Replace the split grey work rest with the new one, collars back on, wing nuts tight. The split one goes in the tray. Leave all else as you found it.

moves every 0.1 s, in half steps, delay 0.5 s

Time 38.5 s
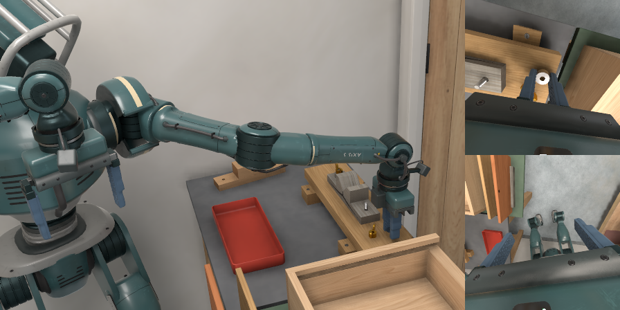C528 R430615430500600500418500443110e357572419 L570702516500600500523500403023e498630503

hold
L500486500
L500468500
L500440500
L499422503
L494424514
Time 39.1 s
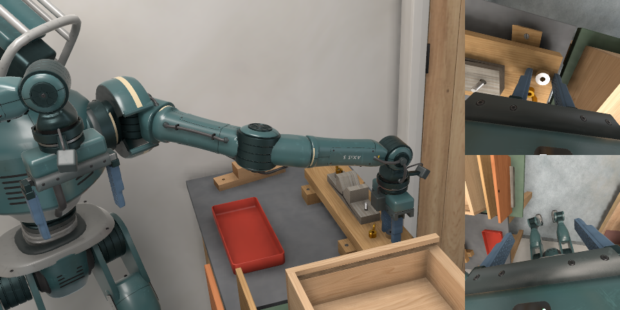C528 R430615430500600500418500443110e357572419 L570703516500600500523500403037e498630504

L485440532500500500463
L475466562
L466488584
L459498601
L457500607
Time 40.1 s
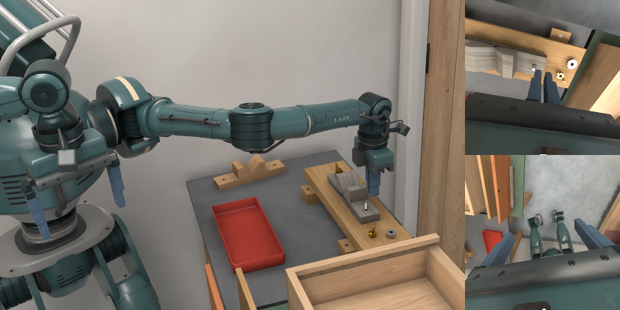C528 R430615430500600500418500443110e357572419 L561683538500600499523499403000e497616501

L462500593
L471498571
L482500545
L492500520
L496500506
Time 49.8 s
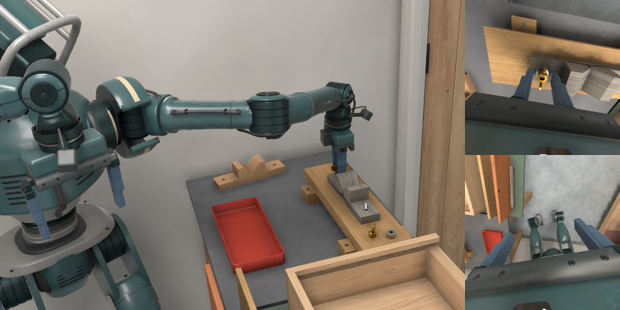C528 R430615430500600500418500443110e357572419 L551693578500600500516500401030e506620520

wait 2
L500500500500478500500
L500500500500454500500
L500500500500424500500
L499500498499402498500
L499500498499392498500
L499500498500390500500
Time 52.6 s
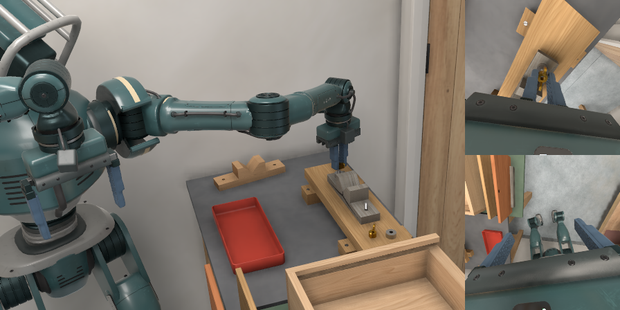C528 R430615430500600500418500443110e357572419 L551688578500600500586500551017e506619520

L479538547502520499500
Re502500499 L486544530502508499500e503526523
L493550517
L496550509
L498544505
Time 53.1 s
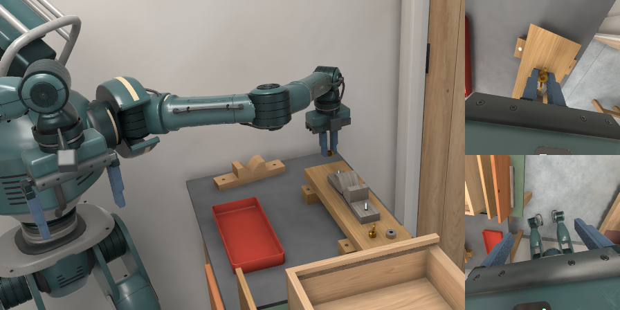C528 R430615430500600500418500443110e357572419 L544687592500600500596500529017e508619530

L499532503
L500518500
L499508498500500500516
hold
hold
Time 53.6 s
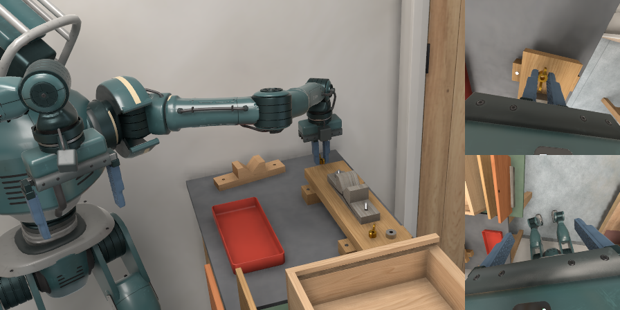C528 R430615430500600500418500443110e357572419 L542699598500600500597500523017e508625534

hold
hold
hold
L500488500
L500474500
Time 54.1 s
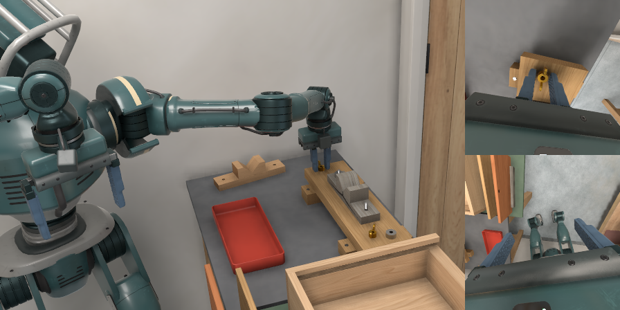C528 R430615430500600500418500443110e357572419 L541702599500600500597500523033e508626535

L500454500
L503440496
L507442487
L512456471498500501504
L524476445
L534492425501500502500
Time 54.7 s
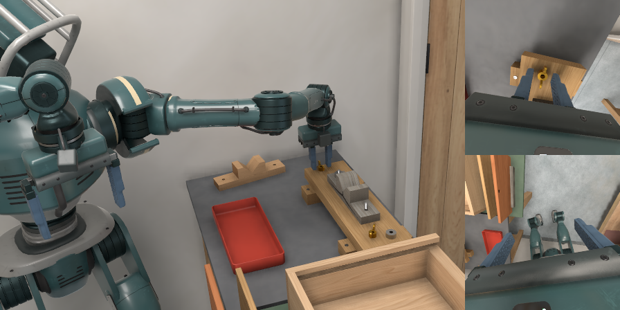C528 R430615430500600500418500443110e357572419 L541699599500600500597499523033e508623534

L537502421
L531508433
L520524456
L511538477
L504540494
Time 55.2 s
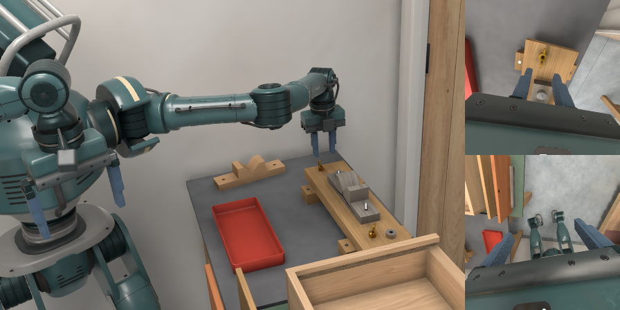C528 R430615430500600500418500443110e357572419 L545688591500600500597500523037e507619526

L502532499
L499520503
L500510500
L500504500
hold
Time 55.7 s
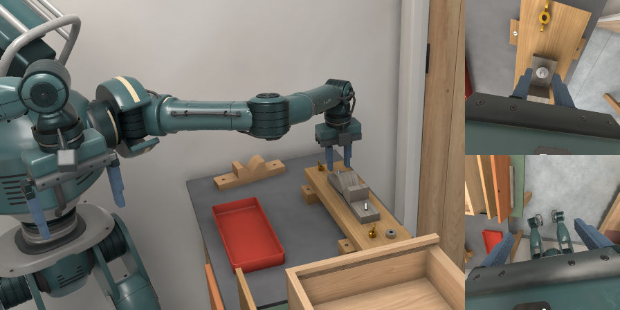C528 R430615430500600500418500443110e357572419 L551693578499600500597500523037e506622520

hold
L498500501500500500463
hold
L500500500
hold
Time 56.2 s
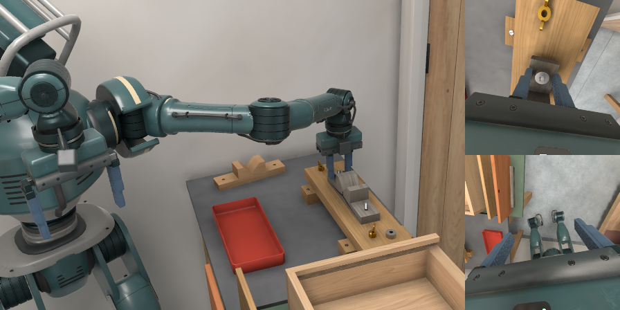C528 R430615430500600500418500443110e357572419 L551697578500600500597500523037e506624521

hold
hold
hold
hold
L500488500
L500476500
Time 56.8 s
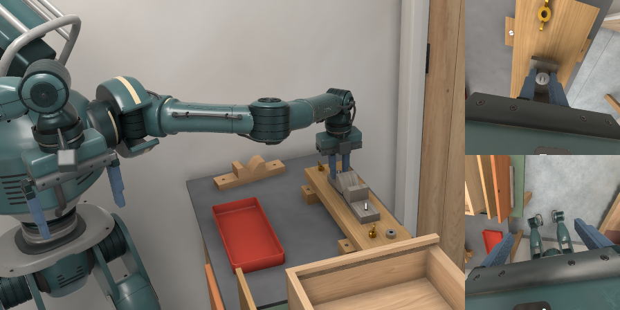C528 R430615430500600500418500443110e357572419 L551697578500600500597500523023e506624521

L499462498
L498456501
L494462510
L489476523
L481492538
L474508547
L478526540
L484542526
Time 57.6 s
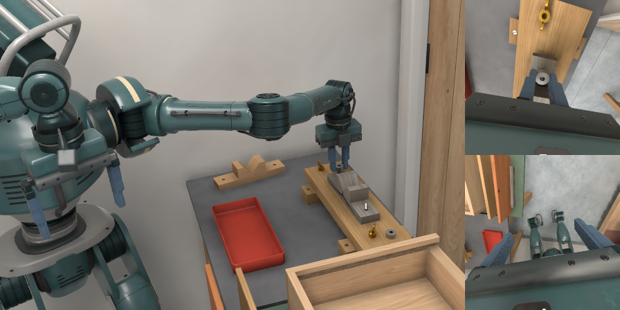C528 R430615430500600500418500443110e357572419 L551689578500600500597500523023e506619520

L492552515
L496554509
L499544503
L500532500
L500520500
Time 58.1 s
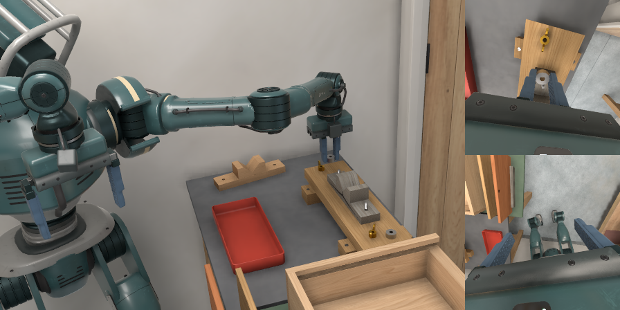C528 R430615430500600500418500443110e357572419 L546691588500600500597500523023e507621526

L500510500500500500514
hold
hold
hold
hold
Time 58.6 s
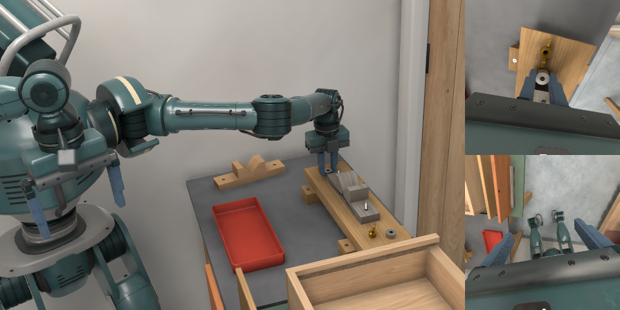C528 R430615430500600500418500443110e357572419 L545702589500600500597500523023e507625528

hold
L500486500496500497500
L501470497494504496500e502486504
L499446498492520497500
L500430496491540500500
L502428490492562502500
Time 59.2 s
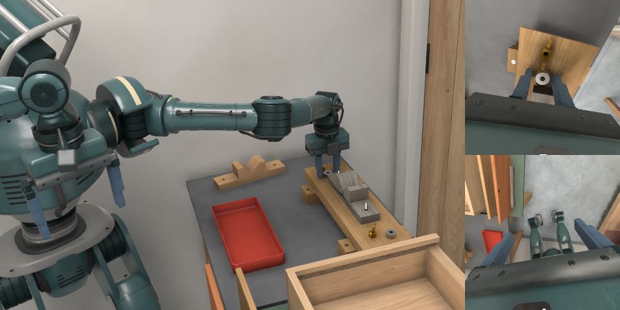C528 R430615430500600500418500443110e357572419 L545703589500600500597500523037e507625528

L506436481492576502540
L512454461492582502540
L518470442491584504540
L525486425492586506540
L528496417494586505540
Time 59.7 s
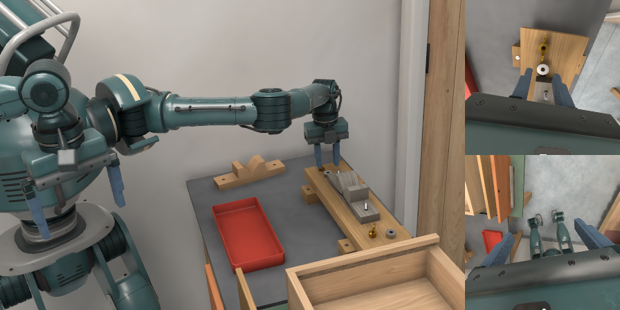C528 R430615430500600500418500443110e357571419 L545691588500600494600500503037e507618528

L528502414494584505540
L527504419495582507535
L521514436496568509500
L516528452497552508500
L507544474496528506500
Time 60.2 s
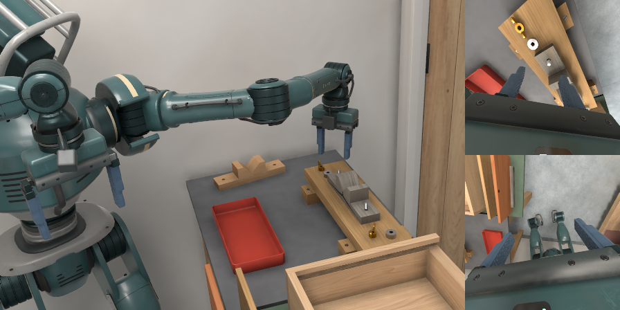C528 R430615430500600500418500443110e357571419 L549681575491599490575500434071e506615523

L502554490496510506500
L500548500499500507500
L500536500498498505500
L500520500
L498510501498498501460
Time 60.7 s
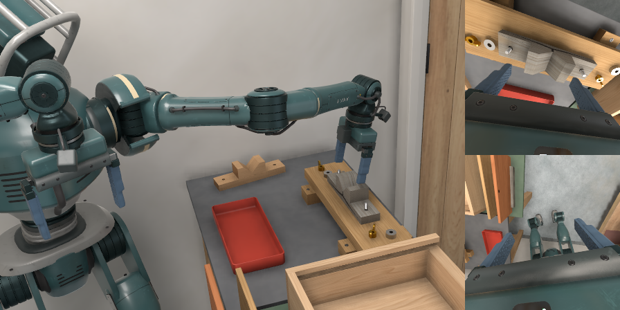C528 R430615430500600500418500443110e357571419 L555685558479598496523501403110e505619519

L500504500500500500460
L500502500500500500460
L500500500500500500460
L500498500500500500490
L500498500500500500490
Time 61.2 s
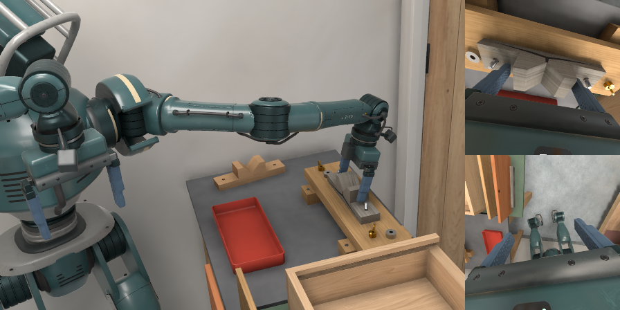C528 R430615430500600500418500443110e356571418 L555695557475597494522500403109e506624523

L500498500500500500490
hold
hold
hold
hold
L500486500
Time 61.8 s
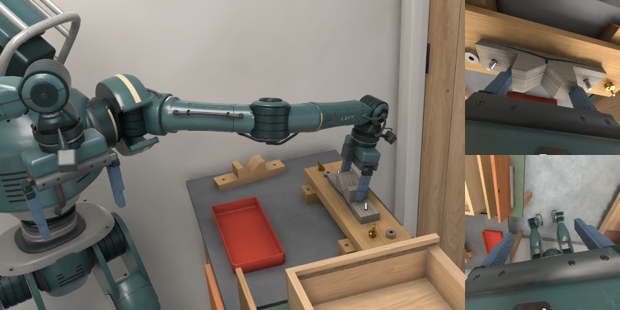C528 R430615430500600500418500443110e357571419 L555695557475597494522500403090e506624523

L500472500
L499458498
L499452498
L500448500
L498448501
L487458497
L470468495
L439482490
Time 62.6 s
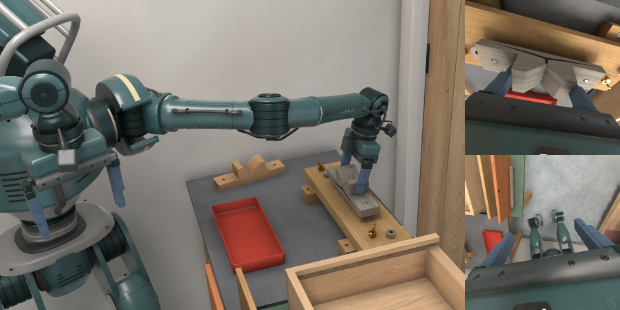C528 R430615430500600500418500443110e357571419 L555688557475597494523500403090e506620521

L413490488
L396496485
L392498485
L389500484
L388500482
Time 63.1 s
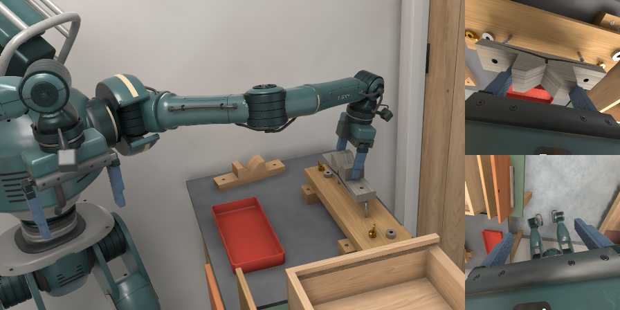C528 R430615430500600500418500443110e357571419 L548678556475597494522500403090e503613514

L389506484
L390516486
L396534485
L403550486
L421566490
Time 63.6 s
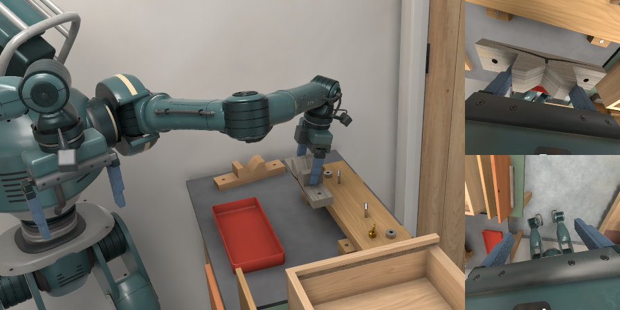C528 R430615430500600500418500443110e357571419 L520678552475597494523500403090e492609495

L441572494
L464560496
L483540497
L495518498
hold
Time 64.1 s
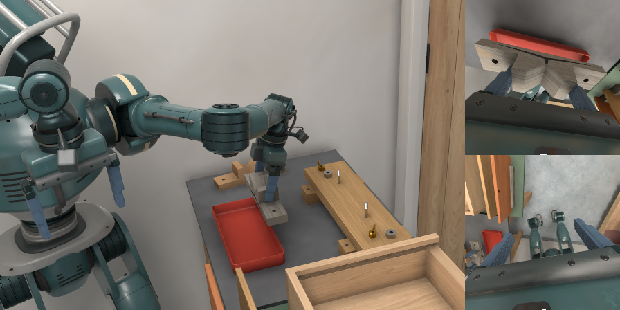C528 R430615430500600500418500443110e357571419 L495688548475597494522500403090e484611485

hold
L500510500
L500526500
L498542501
L500548500
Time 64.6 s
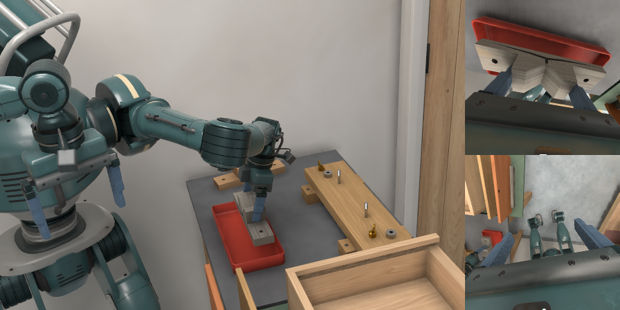C528 R430615430500600500418500443110e357571419 L490698548475597494522500403090e484616484

L500542500
L500532500
L500522500
L500514500500500500520
hold
hold
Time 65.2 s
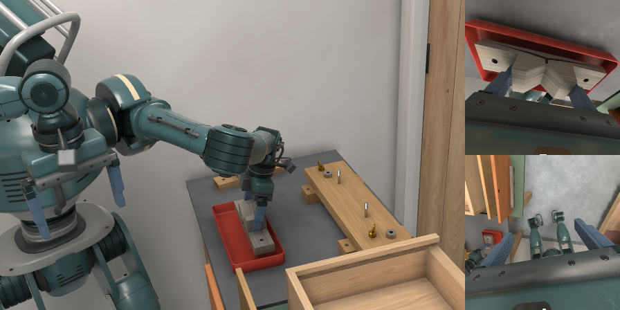C528 R430615430500600500418500443110e356571418 L489707548474596494522500403090e485622486

hold
L500500500
hold
hold
hold
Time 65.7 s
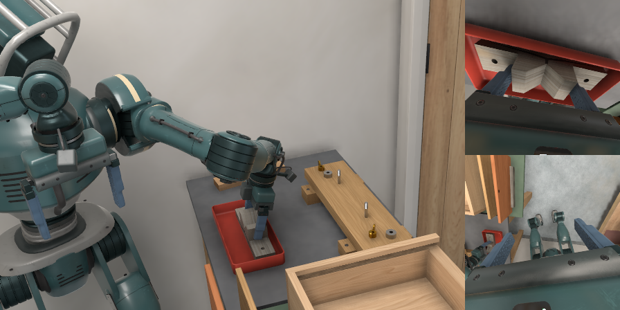C528 R430615430500600500418500443110e356571418 L490711548475597494522500403103e486625486

L502486499502500495500
L503470501503500492500
L503452501503502492500
L502442504501508493500
L501450515500522491500
L500466531502534490500
L500482563502540490500
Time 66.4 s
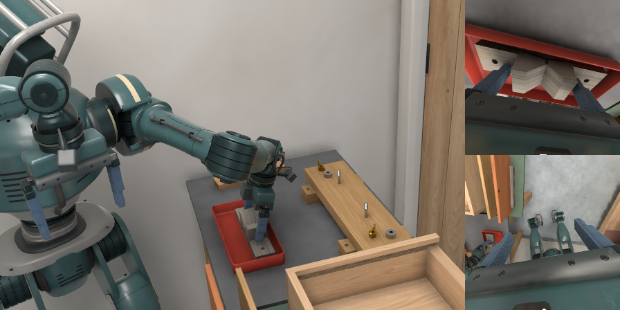C528 R430615430500600500418500443110e357571419 L490709548477597495522500403110e485622485

L501492591500544491500
L501498609498550492500
L499498614498556492500
L499498614498558492500
L498500613498560492500
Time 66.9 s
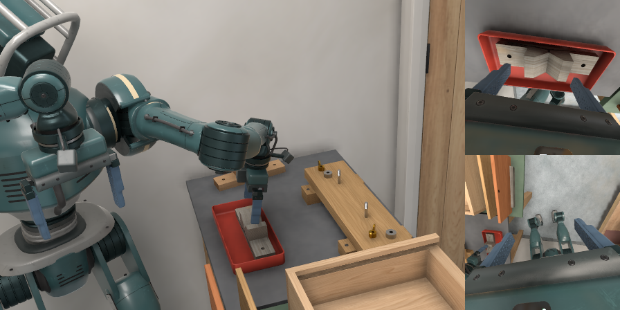C528 R430615430500600500418500443110e357571419 L490698552484599499504500400110e485618485

L498500613496560493500
L498500613496558493500
L498500613495558494500
L498500608495558494500
L498498599496552496500
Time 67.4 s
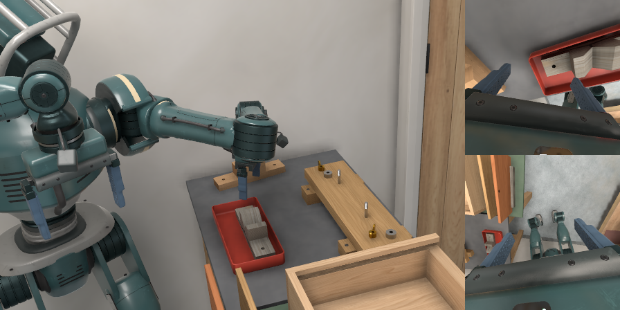C528 R430615430500600500418500443110e356571418 L490697581493600503459500409110e502626509

L497498589499546498500e497520589
L500500567502536499500e487562554
L500500545502524499500e476596528
L498500528501514502500e470598520
L497500517500508500500e476564514
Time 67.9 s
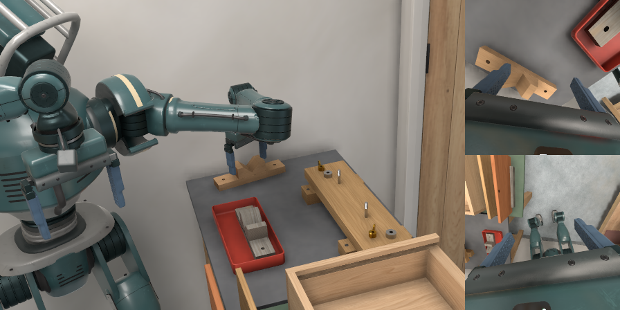C528 R430615430500600500418500443110e356571418 L490697610500600500419500442110e508630541

Le489528505
hold
hold
L500516500
L502534499
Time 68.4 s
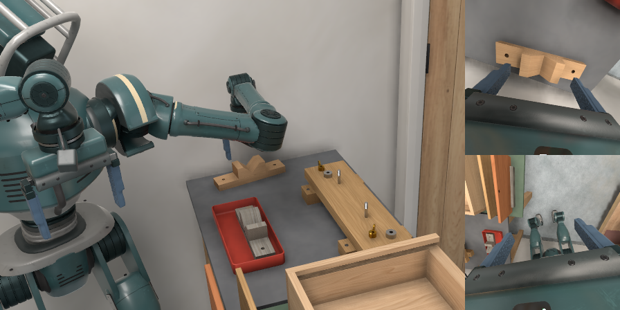C528 R430615430500600500418500443110e356571418 L489697624500600500407500463110e502648550

L502550499501500502500
L499556498
L500552500
L500542500
L500526500
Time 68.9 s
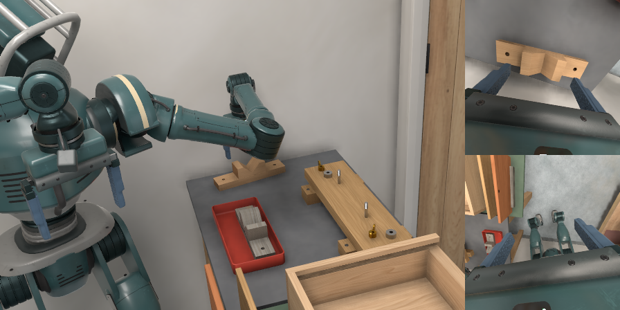C528 R430615430500600500418500443110e357572419 L489699624501600500407500464110e502649550

L500512500
hold
hold
L500500500500500500460
L500500500500500500460
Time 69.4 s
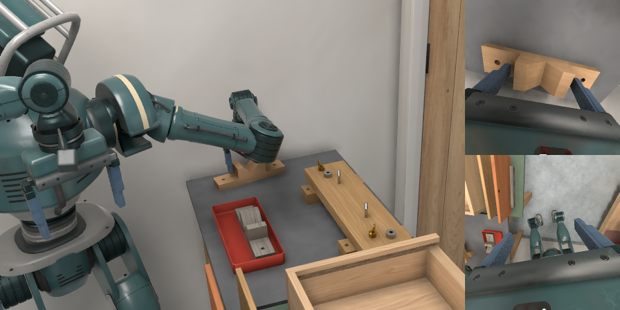C528 R430615430500600500418500443110e357571419 L490712624500600500407500464110e501652550

L500500500500500500460
L500500500500500500460
L500500500500500500460
L500500500500500500490
L500500500500500500490
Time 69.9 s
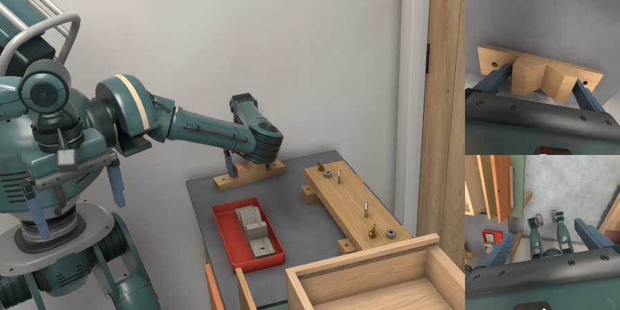C528 R430615430500600500418500443110e357572419 L490713624500600500407500464103e501652550

L500500500500500500490
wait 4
L500486500
L500468500
L500438500
L500414500
L500396500
L499394498500498500500e502490513
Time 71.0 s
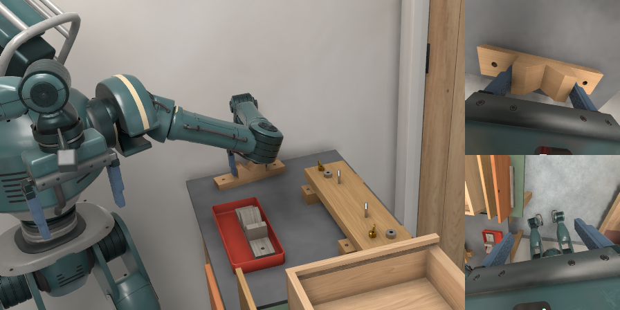C528 R430615430500600500418500443110e357572419 L490712624500600500407500464090e501652550

L499404498500488500500e503486514
L504422496500476500500e512466505
L520444477499466498500e519452479
L538464456499460498500e519454453
L557482435500458500500e516454425
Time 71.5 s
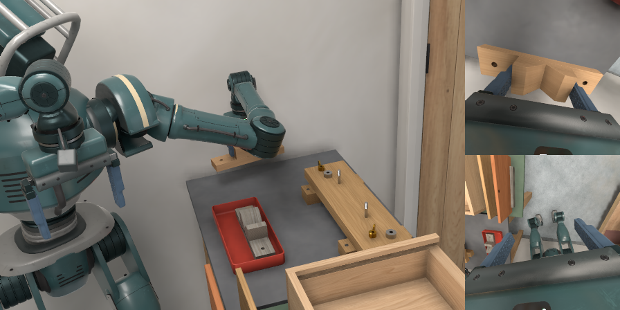C528 R430615430500600500418500443110e357571419 L490690624500600500407500463090e503648550

L569494423500458500500e512444409
L573496418500458500500e504450406
L573496418499458498500
L573498418499456498500
L574502416500454500500
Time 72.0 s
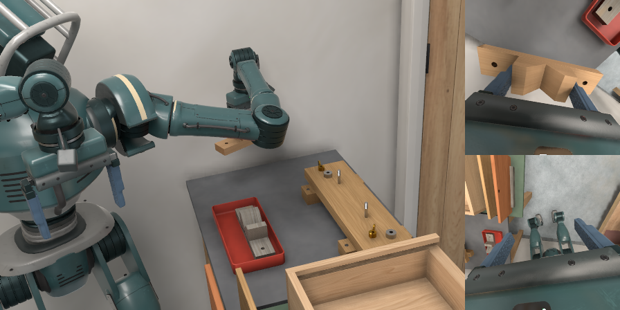C528 R430615430500600500418500443110e357571419 L497677616500600500422500437090e506637542

L574500416500454500500
L572500417500456500500
L573498418499454498500
L573500418499454498500
L573500418499454498500
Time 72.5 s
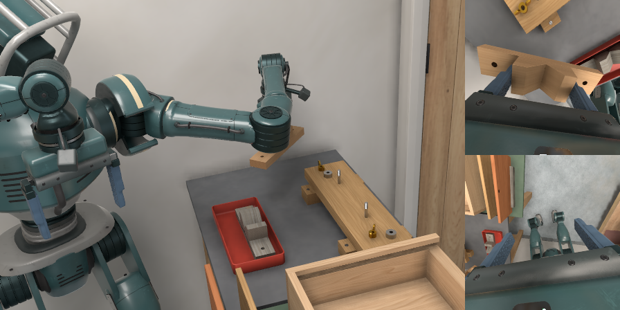C528 R430615430500600500418500443110e357571419 L516677594500600500452500412090e505630520

L572500417500456500500e483500466
L570498420500458500500e488498477
L563500430500460500500
L546498448499470498500
L529498468499480498500
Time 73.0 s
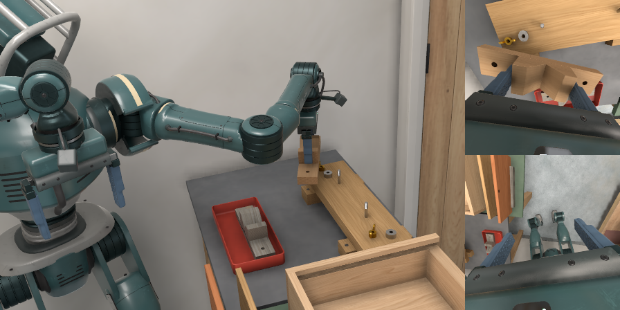C528 R430615430500600500418500443110e357571419 L535677572500600500491500400090e500628506

L512498485
L504498496
L500498500500500500500
hold
L501500502
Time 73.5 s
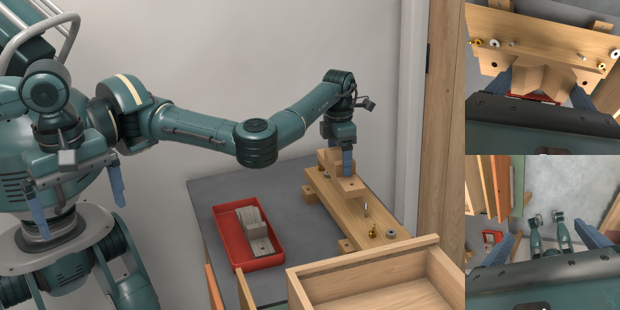C528 R430615430500600500418500443110e357571419 L549677557500600500521500402090e498627502

L513510504
L526520507
L528528506500498500500
L521530505
L511524504
L504514503
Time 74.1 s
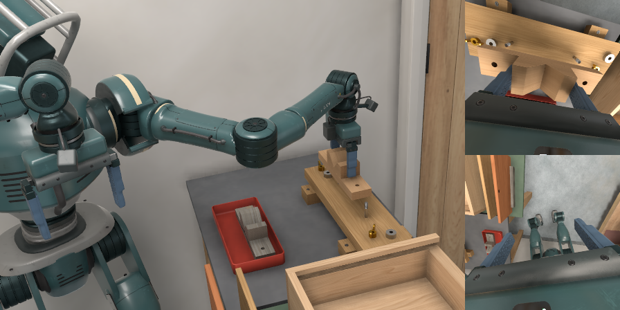C528 R430615430500600500418500443110e356571418 L551678556500600500522500403090e498627503

L500510500
L500508500
L500506500
L500504500
hold
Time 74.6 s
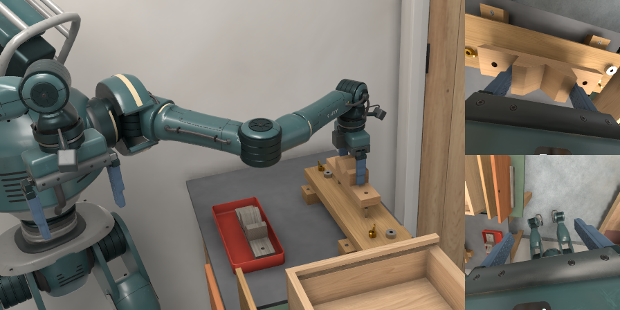C528 R430615430500600500418500443110e356571418 L556684558500600500523500403090e500629507

L500500500
hold
hold
L498508501
L498520501
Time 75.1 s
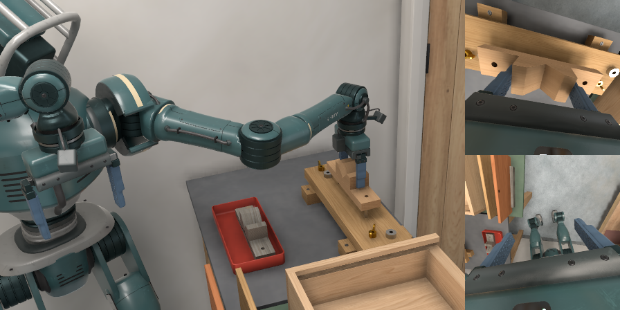C528 R430615430500600500418500443110e356571418 L556686558500600500523500403090e500630507

L500530500
L500532500
L500528500
L500524500
L500516500
L500508500
L500502500
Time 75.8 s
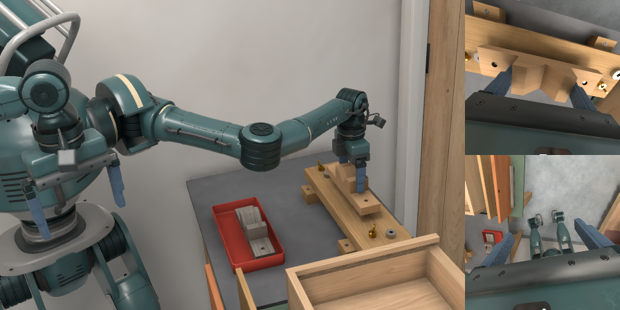C528 R430615430500600500418500443110e357571419 L556691558500600500523500403090e500633508

hold
hold
L500502500502500499520
hold
hold
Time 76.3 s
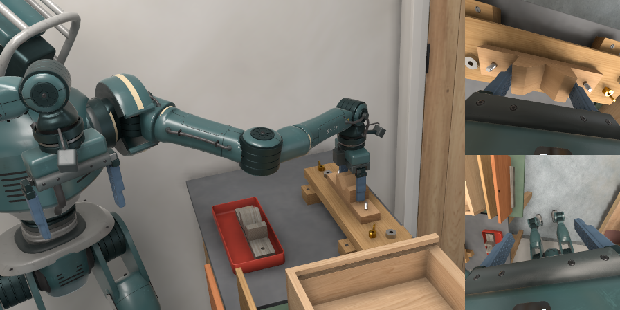C528 R430615430500600500418500443110e357571419 L556696558500600500523500403090e500635508

hold
hold
hold
hold
hold
